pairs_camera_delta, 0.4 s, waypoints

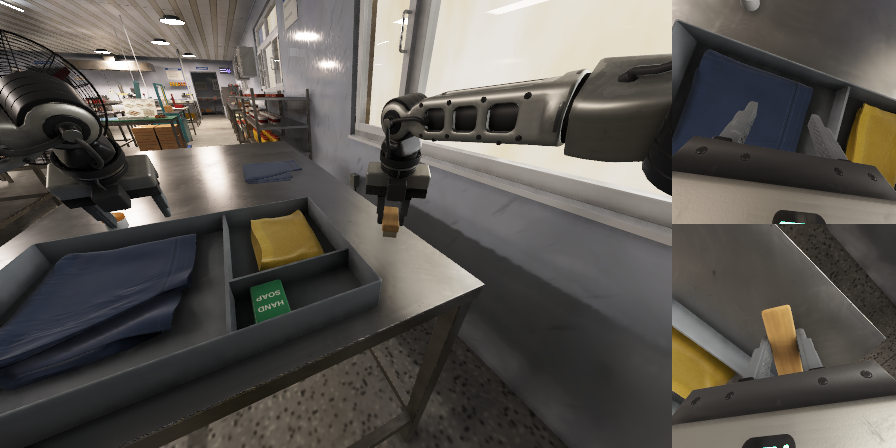R 120 -12 491, 5 75 67, 98 10 -18, 33. L -367 -17 418, -27 51 82, 86 -26 44, 72. Base. Head 10 30. Camera 327, 0 -87 -50

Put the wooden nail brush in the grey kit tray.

R: position x=-93 y=+34 z=-85 rotation rx=+0.0 ry=-18.4 rz=-10.5 grip=-5 | L: position x=-137 y=-29 z=+71 rotation rx=+1.2 ry=-2.9 rz=-1.1 grip=+3
